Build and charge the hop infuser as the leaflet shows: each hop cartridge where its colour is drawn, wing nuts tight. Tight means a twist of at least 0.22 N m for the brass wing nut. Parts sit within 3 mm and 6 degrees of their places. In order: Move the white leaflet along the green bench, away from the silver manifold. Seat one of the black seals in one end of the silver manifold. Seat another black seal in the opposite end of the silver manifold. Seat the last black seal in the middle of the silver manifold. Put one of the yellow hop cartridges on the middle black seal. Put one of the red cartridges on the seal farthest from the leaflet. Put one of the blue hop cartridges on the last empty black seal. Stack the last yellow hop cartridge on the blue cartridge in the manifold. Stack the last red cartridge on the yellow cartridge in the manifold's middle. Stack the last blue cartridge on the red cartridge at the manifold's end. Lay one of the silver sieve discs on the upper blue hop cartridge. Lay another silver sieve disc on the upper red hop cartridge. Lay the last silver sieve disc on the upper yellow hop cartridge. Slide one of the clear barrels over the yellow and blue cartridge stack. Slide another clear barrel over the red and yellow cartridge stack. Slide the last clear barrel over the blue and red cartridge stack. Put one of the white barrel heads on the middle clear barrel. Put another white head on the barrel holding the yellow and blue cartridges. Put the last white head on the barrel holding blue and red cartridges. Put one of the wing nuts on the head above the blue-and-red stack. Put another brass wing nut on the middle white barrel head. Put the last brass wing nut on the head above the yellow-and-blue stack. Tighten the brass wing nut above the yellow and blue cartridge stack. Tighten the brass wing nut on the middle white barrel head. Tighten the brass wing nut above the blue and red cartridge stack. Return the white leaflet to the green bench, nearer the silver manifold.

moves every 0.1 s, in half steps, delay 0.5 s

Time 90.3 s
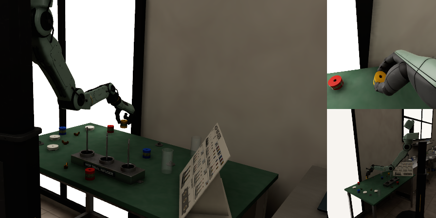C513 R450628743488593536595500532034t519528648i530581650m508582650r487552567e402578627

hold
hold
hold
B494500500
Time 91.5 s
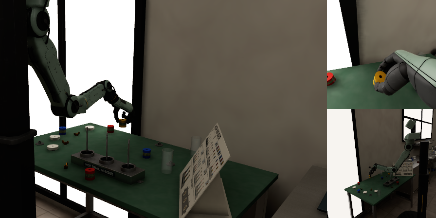C513 R448625726490593536596500527034t519528649i531581650m509582650r487552567e398581612

B450500500
B456500499
R502504504 B463500499
B473500500
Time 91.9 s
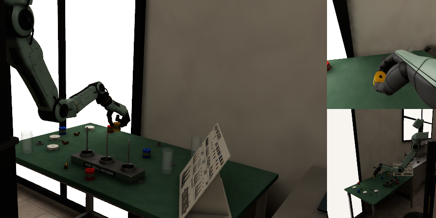C513 R443624706490593536596500527034t519528649i531581650m509582650r487552567e393581595

Rt502513497i499494498 B485500500
hold
hold
hold
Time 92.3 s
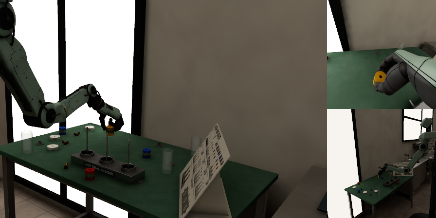C513 R438624685490593536596500527034t519528649i531581650m509582650r487552567e388581573

hold
hold
hold
hold
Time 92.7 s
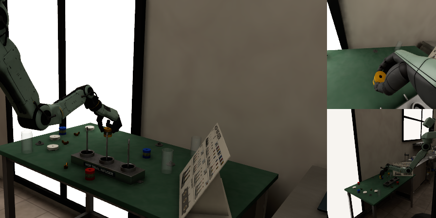C513 R436624679490593536596500527034t520528648i531581650m509582650r487552567e386581566

hold
R499488497500502500500
R499470490500506500500
R502452471500510500500
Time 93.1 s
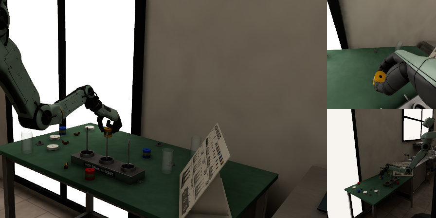C513 R436624679490593536596500527034t520528648i531581650m509582650r487552567e386581566

R504440450498514499500m499493498
R507438431498518499500
R509442416497518501500t502515497i499493499m499492498
R512448408497518501500t502517496i498492498m500491497
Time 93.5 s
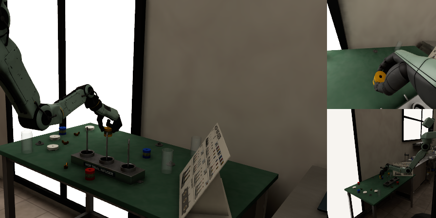C513 R437622679491593536597500525034t520528648i531581650m509582650r487552567e386581566

R512454403498520499500t502518496
R512462400497520501500t501518496
R513472402496520500500
R513486409496518500500
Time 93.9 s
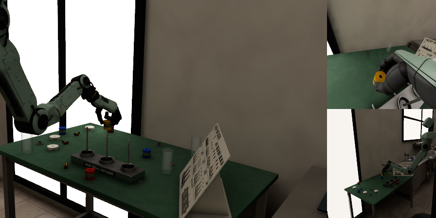C513 R438610667496593537599499514034t520528648i531581650m508582650r487552567e384584561

R512502422497516501500
R508514450497510501500
R502522478497506501500
R502516494t500515497i500493499m500493498
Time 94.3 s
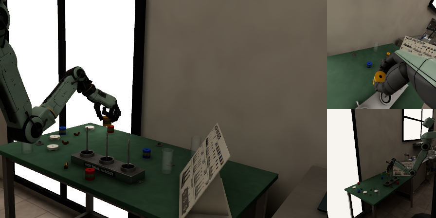C513 R440600646501593537600499499034t521528648i530581650m508582650r487552567e382588551

Rt500512498i500494499m500494498
hold
hold
hold
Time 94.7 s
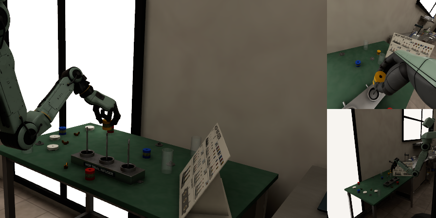C513 R442601631505594535599499489034t521528648i530581650m508582650r487552567e379592542

R500504500
R500510500499500497500
R500516500
R498520499
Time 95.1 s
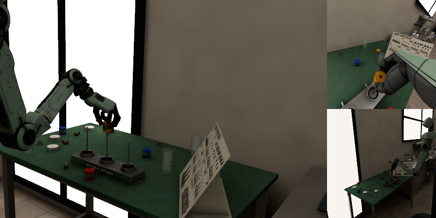C513 R443602631505594535599499489034t520528649i531580650m509582650r487552567e379592542

R498528499
R500540500
R500556500
R501566498
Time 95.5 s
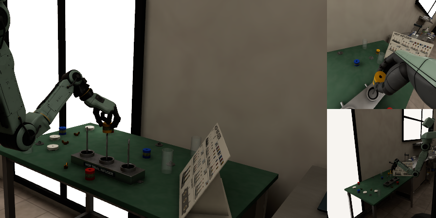C513 R443604631506594534599498489034t520528649i531580650m509582650r487552567e379592541

R501570498t500515497m499493497
R500572500t500517496i499493498m499492497
R500570500t501518496i499492498m499491497
R500568500m500491497
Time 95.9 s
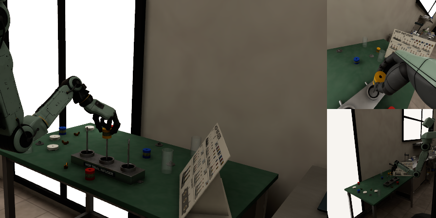C513 R443611631506594534599498489034t520528649i531580650m509582650r487552567e378593538

R498556499
R498542499
R500524500
R500512500t501512498i499495499m500494498
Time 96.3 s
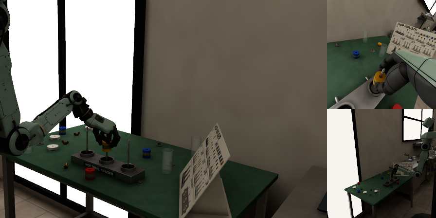C513 R443627631506594534599498489034t519528649i531580650m508582650r487552567e376594534

hold
hold
hold
Rt501510498i499496499m500495499
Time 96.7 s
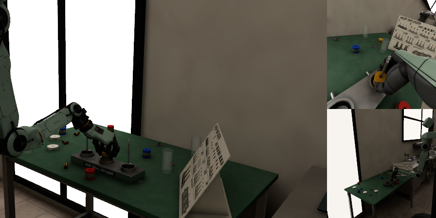C513 R443639631506594534599498489034t520528649i531580650m508582650r487552567e375594532

Rt500503500i500499500m500498500
Rt500499500i500501500m500501500
R500496500
R500486500t500499500i500501500
R500470500i500501500m500501500
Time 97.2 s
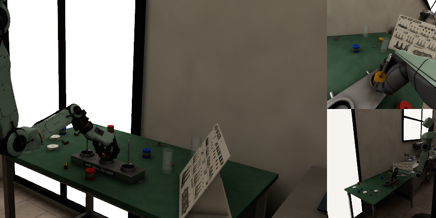C513 R443640631506594534599498489034t520528649i531580650m508582650r487552567e375594532

R500444500t500497500i500503500m500503500
R500422500t500494500i500508500m500507500r500498503
R500418500t500492500i500511500m500509500r500497507
R498428496500502500500t500490500i500512500m500511500r500497508
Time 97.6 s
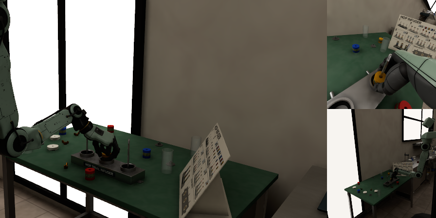C513 R443639631506594534599498489037t520526649i531582650m509583650r487552567e375594532

R490452482500506500500t500490500i500511500m500511500r500498507
R480482464500508500500t500491500i500509500m500509500r500499505
R468514442502512501500t500495500r500500504
R458540425503518502500
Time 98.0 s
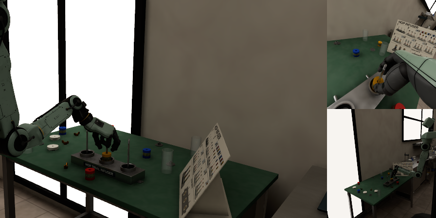C513 R443628631506594535599498489043t519523649i531585650m509587650r487552568e376594533

R457558423502520501500
R461568427502520501500
R469574445501518503500
R477574462501516503500
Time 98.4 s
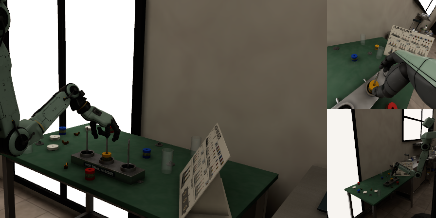C513 R440617627508593535599498485069t519512649i531600650m509600650r487548577e375594532

R489558481502510501500
R497538493
R500518500
hold
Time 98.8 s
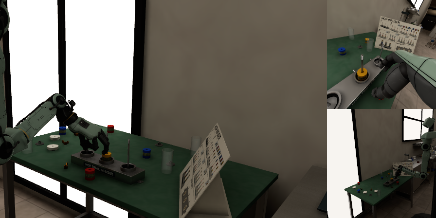C513 R431628611512593536596499471073t519510649i531602650m509602650r487548580e368596516

hold
hold
hold
R500512500t500503500i500497500m500496500
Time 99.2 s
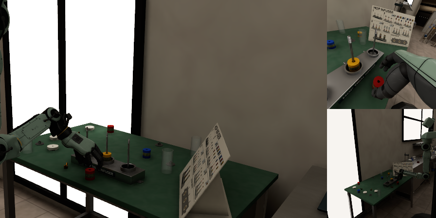C513 R428641605514592536593500463073t519510649i531602650m509602650r487548580e367596510

R498526499t500507500i500494500m500493500
R498532499t500510500i500491500m500490500
R500530500t500510500i500490500m500489500
R500522500t500510500i500489500m500489500
R500512500t500509500i500489500m500489500
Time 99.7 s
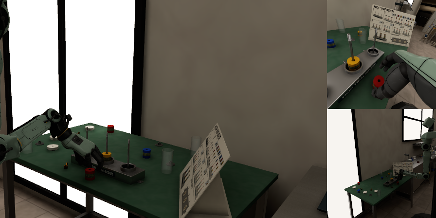C513 R428642605514592535593500464073t519510649i531602650m509602650r487548580e367596510

R500506500t500510500i500489500
Rt500510500i500494500m500494500
Rt500501499i500499499m500498499
Rt500506498i499497499m499495498r500500499
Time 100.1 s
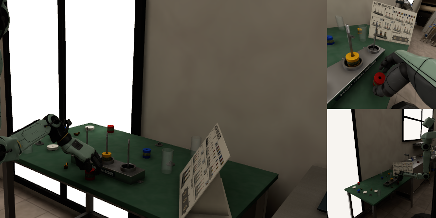C513 R428648605514593535593500464055t519519649i531593650m509592650r487548580e366596510

Rt501513496i499493498m499492497r500500496
R500498500t501518496i499492498m499491497
R500490500r500500496
R500480500t501518496i499491498m500490497r500500497
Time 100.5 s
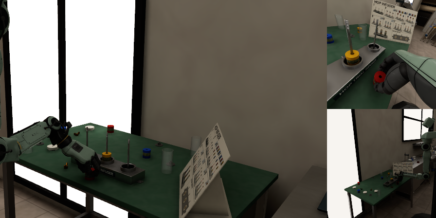C513 R428650605514593535593500464036t520527650i531582651m509583651r487548580e366596510

R500466500r500500497
R500454500r500501497
R500452500r500501497
R500458500
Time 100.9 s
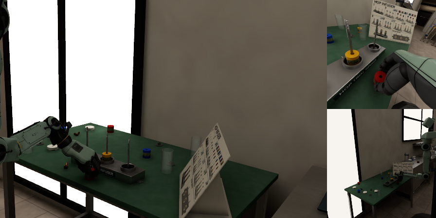C513 R428650605514593535593500464034t520528648i531581650m508582650r487549576e366596510

R500476500498502499500r500501497
hold
hold
Rr500501498
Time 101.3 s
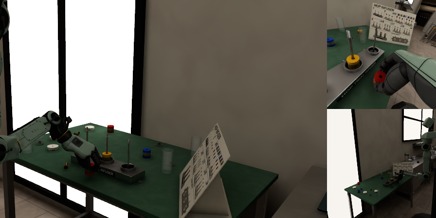C513 R428642605514593535593500464034t520528649i531580650m508581650r487549573e366596510

R499498502
R498488503500496500500
R499476509500492500500
R495460523499488502500
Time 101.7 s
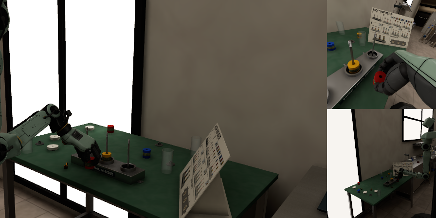C513 R428637605515593535593499463034t520528649i531580650m508581650r487550569e367596511

R489446540499484502500
R486436555500480500500
R485432564500478500500
R483432567500476500500
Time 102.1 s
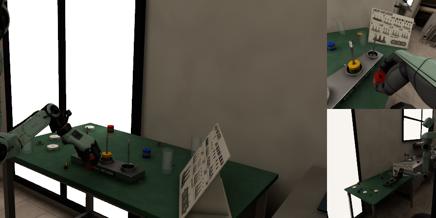C513 R428636606514593535593499464034t520528649i531580650m508581650r487551567e367596511

R481434571500476500500
R481436574500476500500
R481438574500476500500
R480444575500476500500
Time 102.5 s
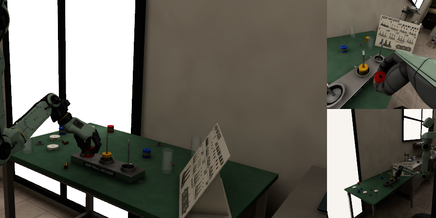C513 R426624614509593536597500475034t520528649i531580650m508581650r487551567e368596517

R480452575500476500500
R484470566500480500500
R486490551500486500500
R493506529502492501500
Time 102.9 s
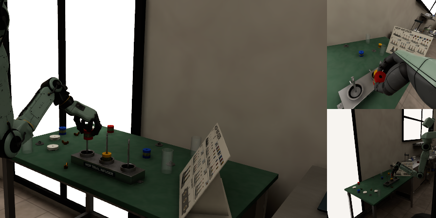C513 R422610630503593537600499493034t520528649i531580650m508581650r487551567e372595531

R498516511502494501500
R500514500
hold
hold
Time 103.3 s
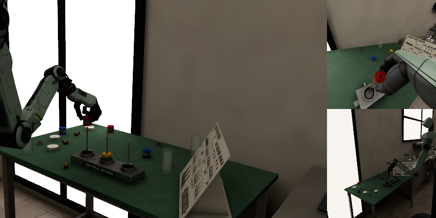C513 R417600646497593536599499511034t520528649i531580650m508581650r487551567e374591545

hold
hold
R498504499
R498508499501500498500
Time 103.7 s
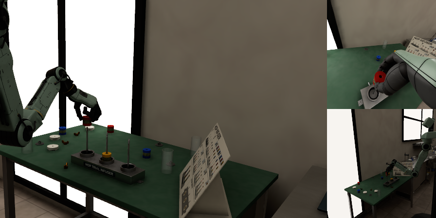C513 R416602650495593536599500516034t520528649i531580650m508581650r487551567e374591546

R500514500
R500520500
R500530500
R500542500
R500556500
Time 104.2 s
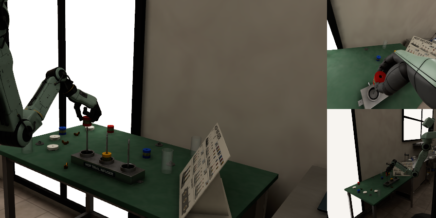C513 R416602650495593536599499515034t520528649i531580650m508581650r487551567e374591546

R500566500
R500570500
R500570500
R500572500
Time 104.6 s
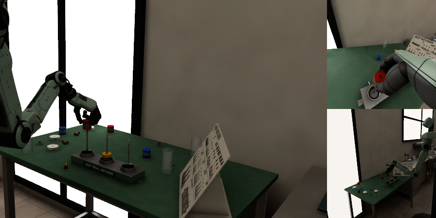C513 R416607650496593536599499515034t520528649i531580650m508581650r487551567e374592544

R498568499
R499556497
R501542498
R500526500
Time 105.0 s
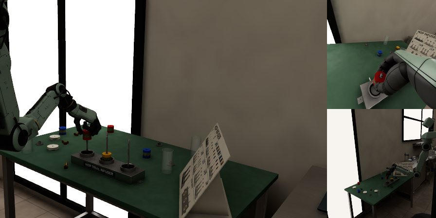C513 R416621650496593536599499516034t519528649i531580650m508581650r487551567e373593539

R500512500
R500504500
hold
hold
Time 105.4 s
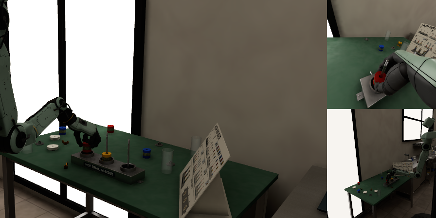C513 R416637650495593536599499516034t519528649i531580650m508581650r487551567e372594536

Rt500509498i499496499m500495498
R500498500t499500500i500499500m500499500
Rt500499500i500501500m500501500
R500496500
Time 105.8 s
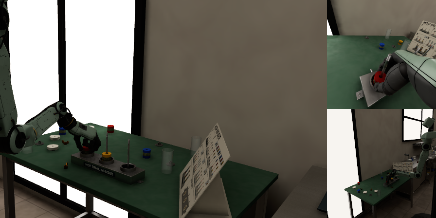C513 R416640650496593536599499515034t519528649i531580650m508581650r487551567e372594536

R500486500t501500500i500501500m500501500
R500470500t500499500i500501500m500501500
R500444500t500496500i500506500m500505500r500500501
R500424500t500492500i500510500m500509500r500498506
R500418500498500499500t500490500i500512500m500511500
R498426503t500490500i500512500m500511500r500499506
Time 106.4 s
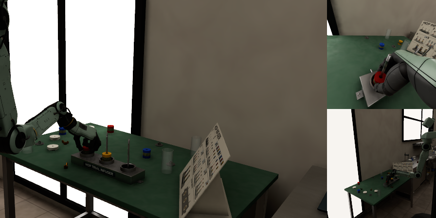C513 R416639650496593536599499515037t519526649i531581650m508583650r487551567e372594536

R491442521500494500500t500490500i500511500m500511500r500499507
R482458543500488500500t500494500
R467472567499482502500r500499504
R456480583499480502500
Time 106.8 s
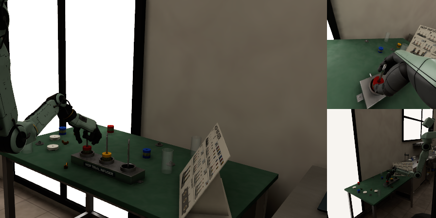C513 R416628650496593537599499515046t519522649i531587650m508588650r487551569e372594537

R444488588500478500500r500500501
R434494584500476500500
R425498576502478501500
R417502566502478501500
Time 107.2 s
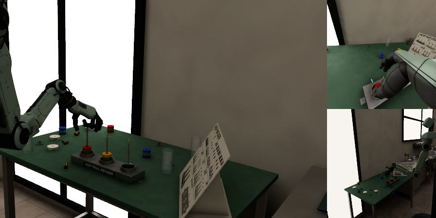C513 R414614654495593536598498520072t519510649i531601650m508601650r487548578e373592544

R410508552502476501500
R405512541502476501500
R400518531502478501500
R399524521502478501500
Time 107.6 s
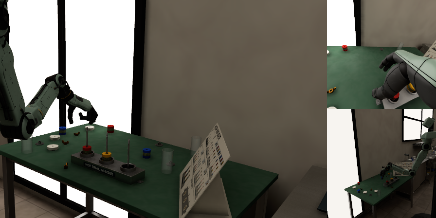C513 R402612673488593534593499536074t519509649i531602650m508602650r487548579e373587557

R410534511502480501500
R426540505502482501500
R452538500501486503500
R478528500501490503500
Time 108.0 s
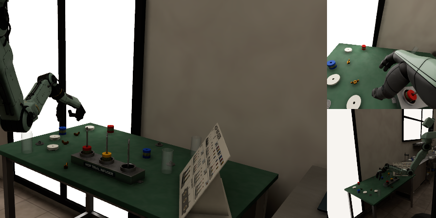C513 R382613685482593531586499552074t519509649i531602650m508602650r487548580e368583565

R496516500
hold
hold
hold
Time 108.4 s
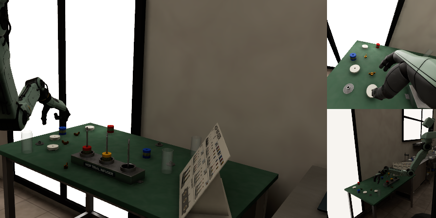C513 R362620688478593529577499564074t519509649i531602650m508602650r487548580e363583565

hold
B506500500
R500500500 B516500500
B528500499
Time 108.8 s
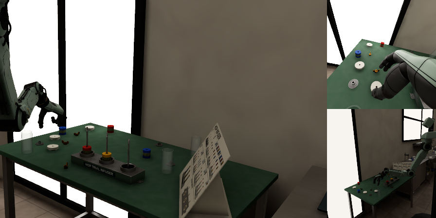C513 R359624688476593528574499567074t519509649i531602650m508602650r487548580e363583564

B538500498
B546500498
B551500499
B555500499
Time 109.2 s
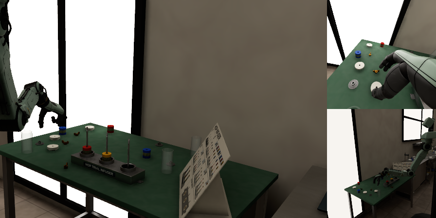C513 R360623691476593528574499567074t519509649i531602650m508602650r487548580e364584567

B556500498
B554500498
B550500498
B544500498
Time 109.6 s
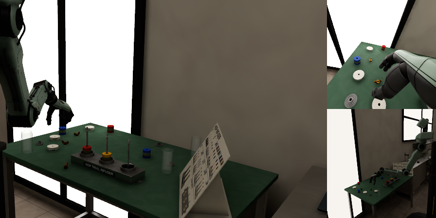C513 R365624707476593528574499567074t519509649i531602650m508602650r487548580e367584580

B535500499
B525500500
B514500500
hold
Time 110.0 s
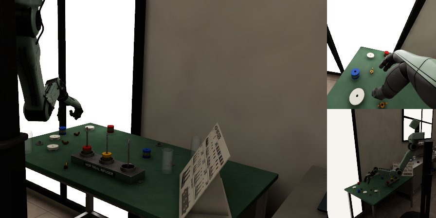C513 R373624731476593528575500567074t519509649i531602650m508602650r487548580e374583604

hold
hold
hold
hold
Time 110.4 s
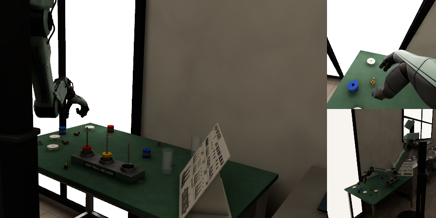C513 R377624744476593528575500566074t519509649i531602650m508602650r487548580e379583619

R491504506500498500500
R478504512500496500500
R460510522500492500500
R444518535500486500500
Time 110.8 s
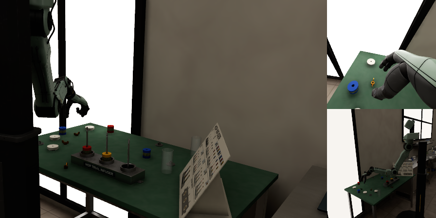C513 R377624744476593528575499566074t519509649i531602650m508602650r487548580e379583620

R431530544500482500500
R430540546502482501500
R443550537501484503500
R460554525501486503500
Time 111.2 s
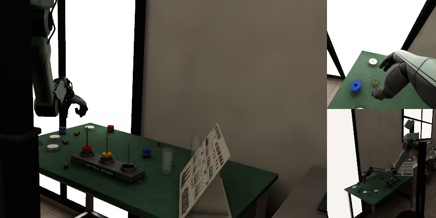C513 R374625746475593527573500568074t519509649i531602650m508602650r487548580e379583621

R482544513502492501500
R496530502
R501514498
hold
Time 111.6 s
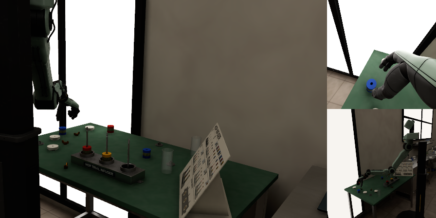C513 R359633755472593524564500577074t519509649i531602650m508602650r487548580e374577630

hold
hold
hold
hold
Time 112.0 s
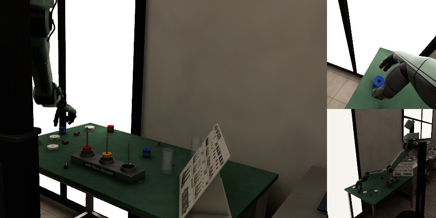C513 R355641758470593522560500580074t519509649i531602650m508602650r487548580e373573635

R502514501t501502500i499498500m500498500
R502526501500498500500t501505500i499495500m500495500
R500532500t500508500i500492500m500491500
R500532500t500510500i500490500m500489500
R500524500t500511500i500489500m500489500
R500512500t500510500i500489500m500489500
